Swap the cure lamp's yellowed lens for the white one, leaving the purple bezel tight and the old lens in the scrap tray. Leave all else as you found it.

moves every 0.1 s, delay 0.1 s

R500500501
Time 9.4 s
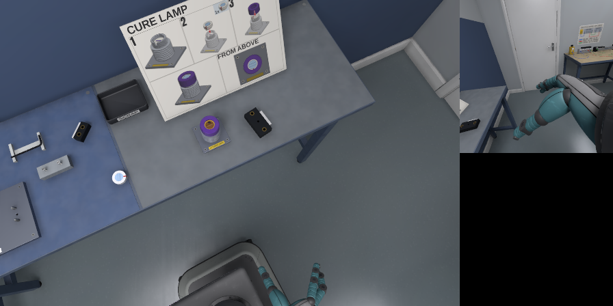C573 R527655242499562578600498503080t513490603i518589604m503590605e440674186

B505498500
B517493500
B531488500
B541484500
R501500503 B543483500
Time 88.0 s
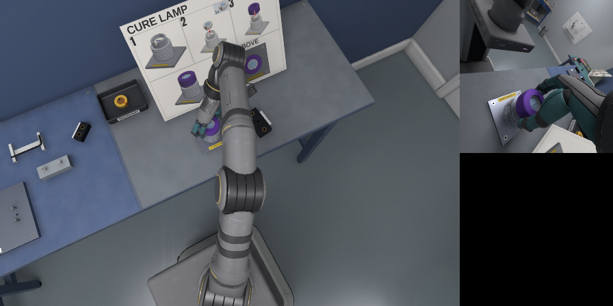C573 R485707334499600501443500418060t513503605i518575606m503576605e504653279

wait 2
Rt500502500i500499500m500498500
Rt500504500i500497500m500495500
Rt500504500
Rt500504500i500497500m500495500
Rt500504500i500496500m500495500
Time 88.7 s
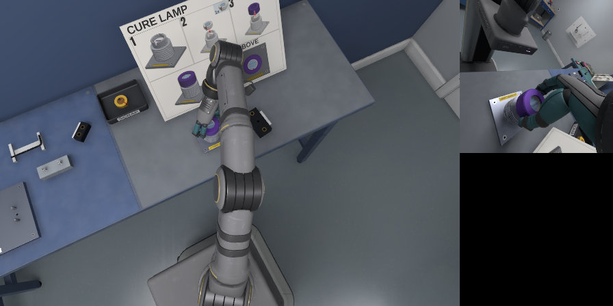C573 R485707334500600500443500418053t513506605i518573606m503571605e504653279

Rt499504500i500496500m500495500
Rt499499500i500496500m500499500
Rt500502500i500499500m500499500
Rt500510499i500495499m500497499
Rt501518498i500491499m500494499
R500500500499502500500t501520497i500488498m500493498
R500500500500520500500t501521497i500487498m500491498
R500500500500541500500
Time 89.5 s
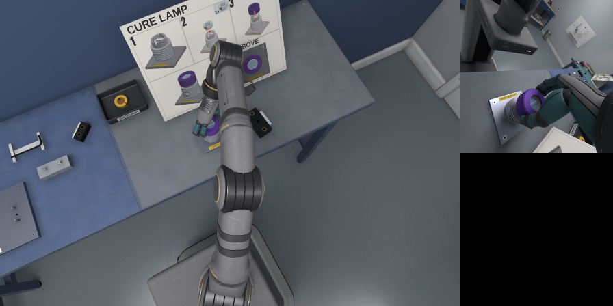C573 R485707334500600500443500418047t513509604i518569605m503568605e504653279

R500499500500557500500
R500499500500563501500m501492499
R500499500500565501500
R500499500500566501500
R500500500500565500500
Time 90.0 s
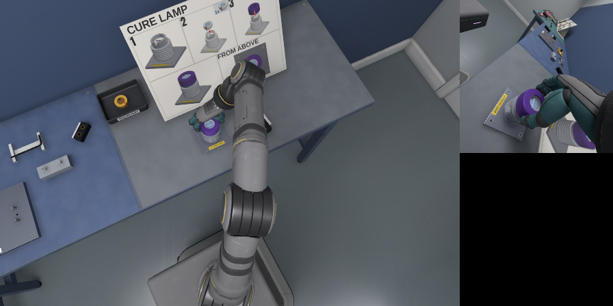C573 R485707334500600500401500484046t512509604i519568605m503567605e508640266

R500500499500565500500t504521497i498488499
R500500499500565500500
R500500499500564500500
R500500499501556500500
R500500499501547500500
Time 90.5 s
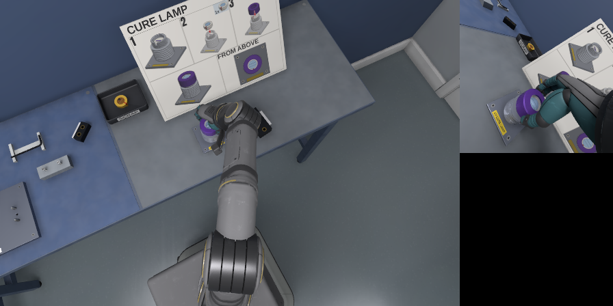C573 R486707334501600499442501581046t512510604i518569605m503568605e499628242

R499500499500540500500
R499500499500537500500
R498500499500536500500
R498500500500536500500
R498500500500536500500
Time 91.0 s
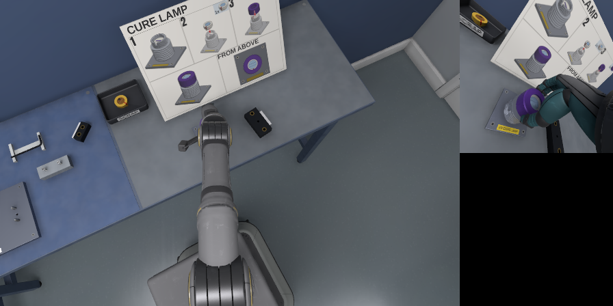C573 R486707333500600499494501600046t513510605i518570605m503568606e497628237

R499500500500543499500
R499500500500552499500
R499500501501559498500
R499500501501563498500
R499500501500565499500
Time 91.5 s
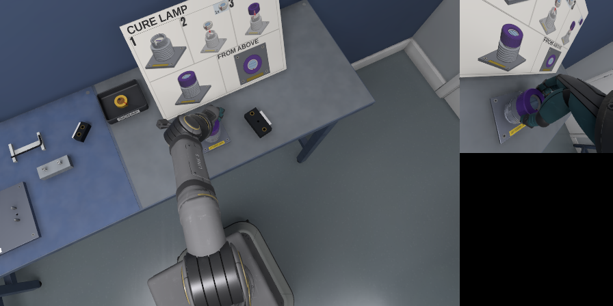C573 R486707333499600499561501579046t513510605i518570605m503568605e494629243

R499500501500565499500
R500500501500565499500
R500500501500565499500e488532549
R500500501499565500500
R500500501499564500500
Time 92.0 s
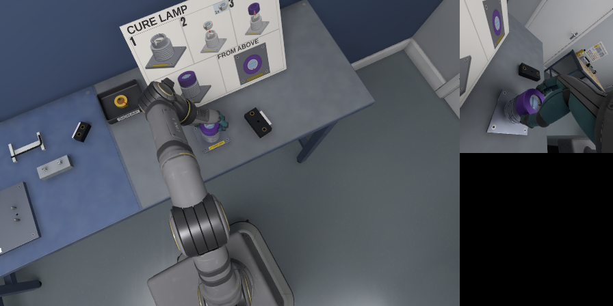C573 R485707333500600501600501491046t513510605i518569605m503568606e487638263

R500500501499549499500
R500499501499527499500
hold
hold
hold
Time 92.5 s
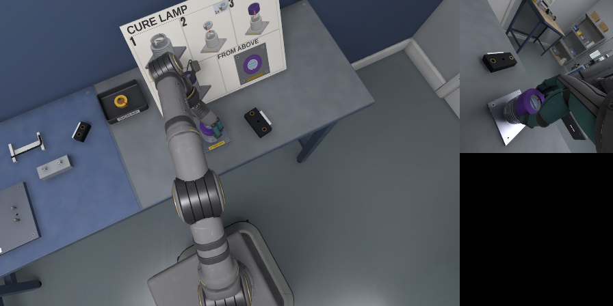C573 R485707333500600500574500433046t513510605i518569605m503568606e486649275

R501499500500499500500t503513499i499491499m501494499
R501499500500498500500t501503500i500498500m500499500
R501499501500496500500t500499500i500501500m500501500
R500500501500492500500t500499500i500502500m500502500
R500500501500474500500t500499500i500502500m500502500
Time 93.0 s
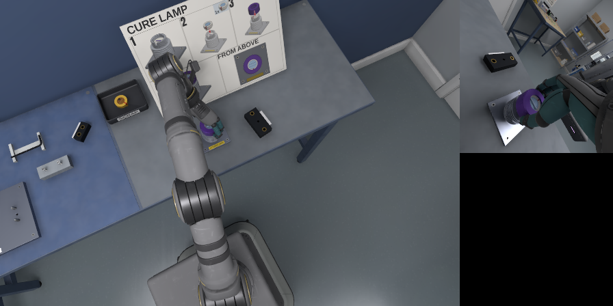C573 R485707334500600500577500437050t513508605i518571605m503570606e486648274

R500500500500455500500t500498500i500502500m500502500
R500499500500442500500t500494500i500506500m500506500
R500499499500437500500i500504500m501505500
R500499500500436500500t500497500i500502500
R500499499500436500500
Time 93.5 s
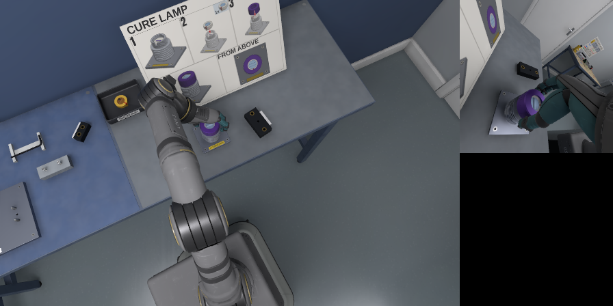C573 R485708334500600500600500505060t513503605i518576606m503575606e487638263

R500499500500437500500t500501500
R500499500500437500500
R500499500500438500500
R500499499500441501500
R500499500501448501500
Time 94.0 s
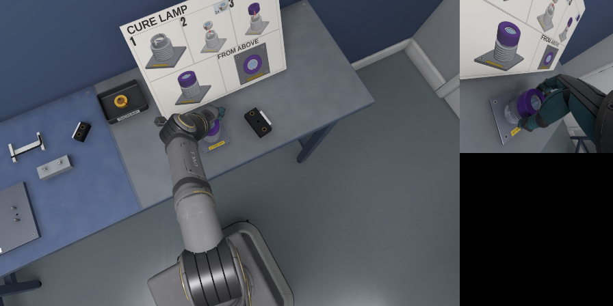C573 R485708333500600499543501590059t513503605i518576606m504576606e495628240

R501499501501456501500
R502499502501462501500
R502499502501465500500
R501499502501464500500
R501499502500463500500
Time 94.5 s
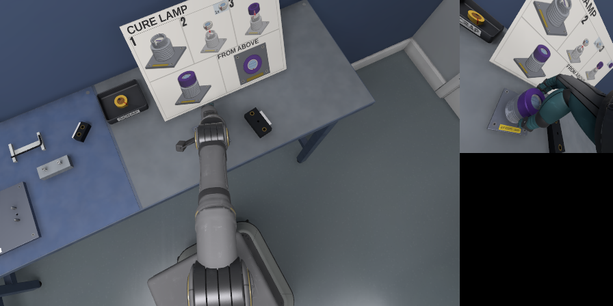C573 R485707333500600500487500599059t513503605i518576606m504576606e497628237

R500499502500461501500
R499499502500454501500
R499499502500446501500
R499499502501439501500e520514540
R500500501501436501500
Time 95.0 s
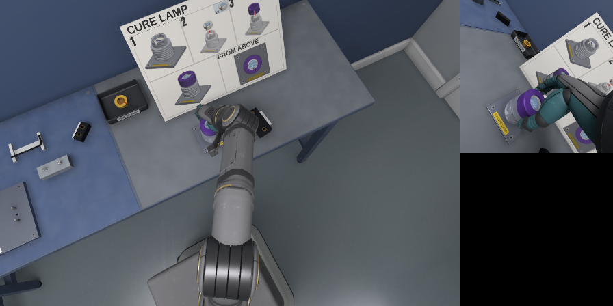C573 R485707333501600499426501568059t513503605i518576606m504576606e500629245

R501500500500436501500
R500500500499436500500
R500501500499436500500
R500501500500436500500
R501501500500436500500
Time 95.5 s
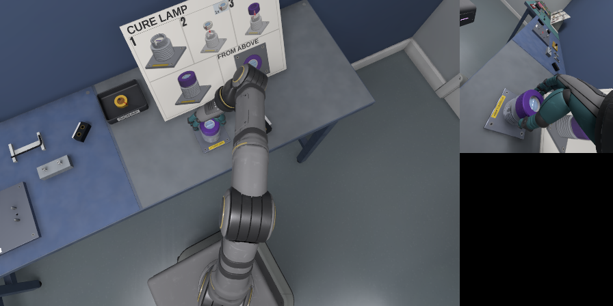C573 R485707334500600500406500465059t513503605i518576606m504576606e508643269

R501500500500438499500
R500500500499454499500
R499500500499476499500
R500500500
hold
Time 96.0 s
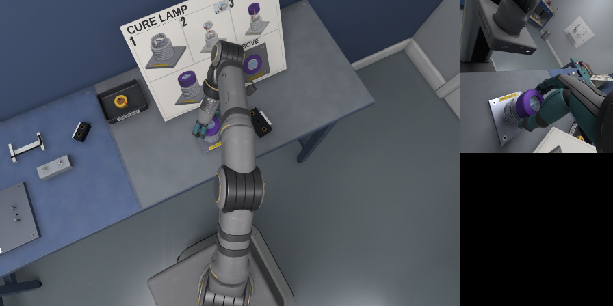C573 R485707334500600500443500418059t513503605i518576606m504576606e504654280

hold
Ri500499500m500499500
Rt500504500i500496500m500495500
hold
Ri500496500m500495500
Rt500503500i500496500m500495500
Rt500504500i500496500m500495500
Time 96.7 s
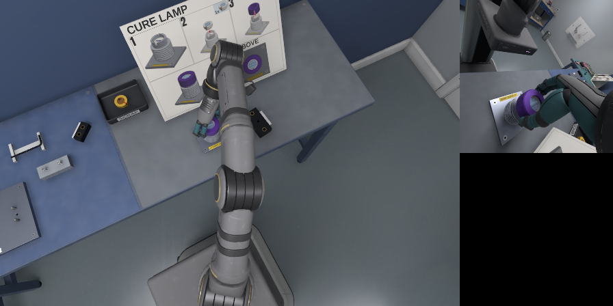C573 R486707334500600500443500418051t513507605i518571606m504571606e504654280

Ri500501500m500499500
Rt500504500i500497500m500498499
Rt500511499i500492499m500496498
Rt501518498i500487499m500492498
R500500500500501500500t501518498
R500500500500517500500t501520497i499487499m500491499
R500500501501539500500i499487498
R500500501501557500500
R500500501500564500500
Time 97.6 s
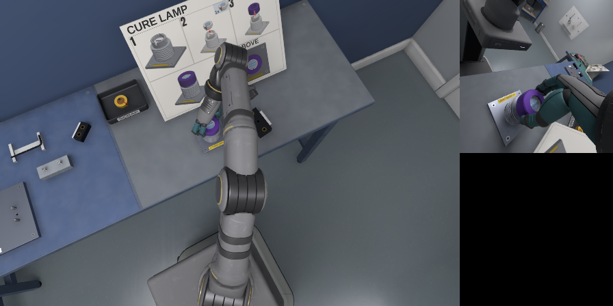C573 R485707333500600500422500437046t513509605i518569605m503568605e507647274

R500499501500565501500
R500499501500565501500
R500500500500565500500
R501500500500565500500
R501500500500564500500
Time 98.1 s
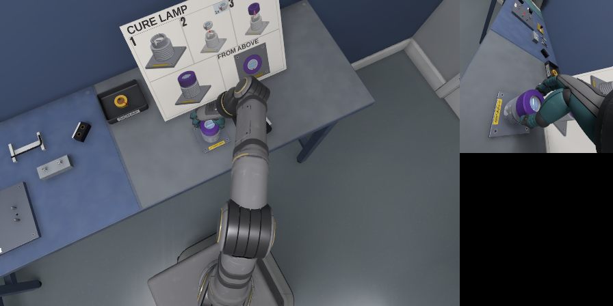C573 R485707333500600500405500533046t513509605i518568605m503568605e504633253

R501500500500564500500
R501500500500556500500
R501500500501547499500
R501500500500540499500
R501500500500537499500
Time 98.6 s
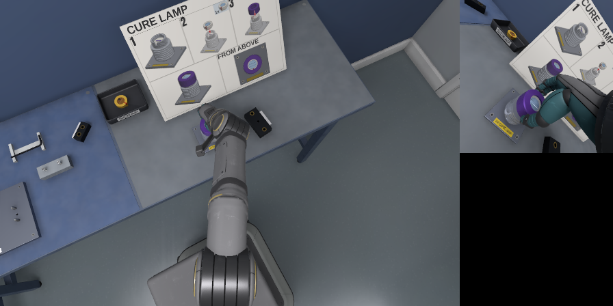C573 R485707334500600500465500594046t513510605i518569605m503569605e498628238

R500500500500536500500
R500500500500535500500
R500500500500535499500
R500500500500542499500
R501500500500551498500
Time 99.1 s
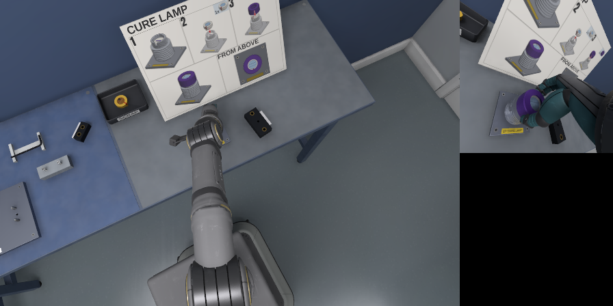C573 R485707334499600500521501598046t513510605i518569605m503569606e496628238

R501499500500559498500
R501499501500563498500
R501499501500565498500
R500499500500565499500
R500500500500565499500
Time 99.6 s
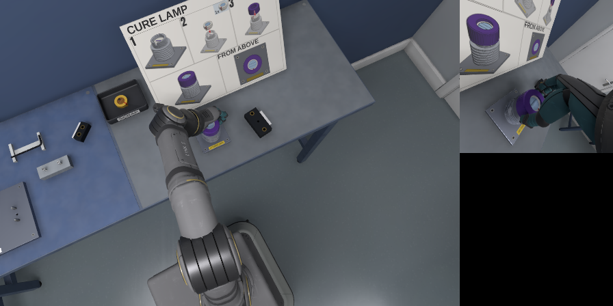C573 R485707334499600500586501551046t513510605i518569605m503569606e492631250

R500500500500564500500
R500500500499564500500e491534546
R500499500499564500500
R500499500499550499500
R500499500500528499500
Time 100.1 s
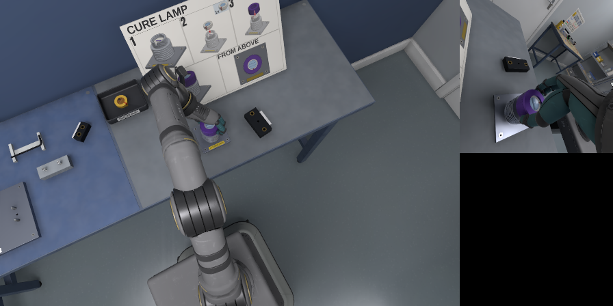C573 R486707334500600500584500445046t513510605i518569605m503569606e486648274

R500499499500510500500
hold
hold
Rt500518497m501491498
R500499500500499500500t500509499i499494499m500496499
R500499500500498500500t499500500i500501500m499500500
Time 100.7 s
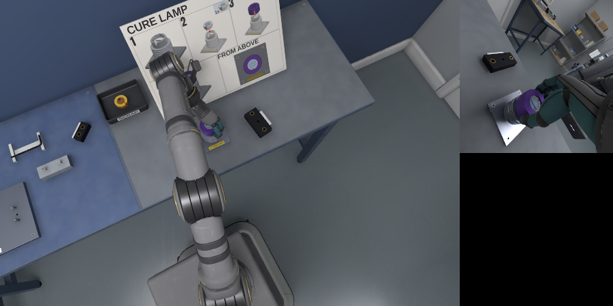C573 R486707334500600500574500433046t513509605i518569605m504568606e486649275

R500499500500496500500t500499500m500501500
R500499500500492500500t500499500i500502500m500502500
R500500500500474500500t500498500i500502500m500502500
R500500500500455500500t500497500i500503500m500504500
R500499500500442500500t499495500i500504500m500505500
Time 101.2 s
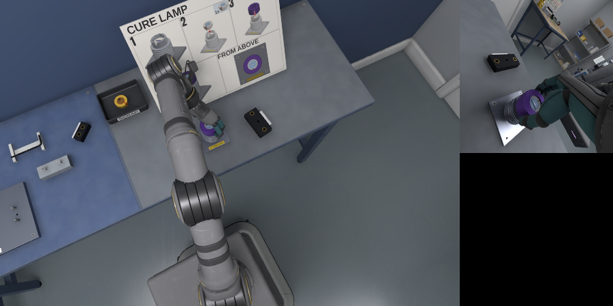C573 R486708334500600500582500443051t513507605i518571605m503571606e486647273

R500499500500437500500t499496500
R500499500500436500500t500498500
R500499499501436500500
R500499499501437500500t500501500
R500500499500437500500
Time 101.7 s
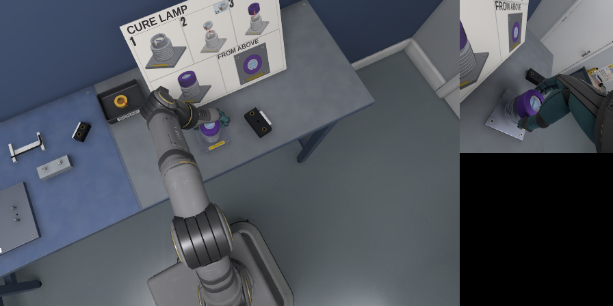C573 R485707334500600500590500544059t513503605i518575605m503575606e491631250

R500500500500439500500
R500500500500441501500
R500499501500448501500
R501499501501456501500
R502499502501462500500
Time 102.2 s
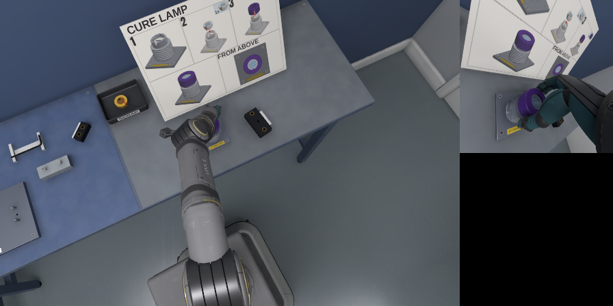C573 R485708333500600499521501598059t513503605i518575605m503575606e496628237

R502499502501465501500
R501499502500464500500
R501499502500463500500
R500499502501461501500
R499500502500455501500
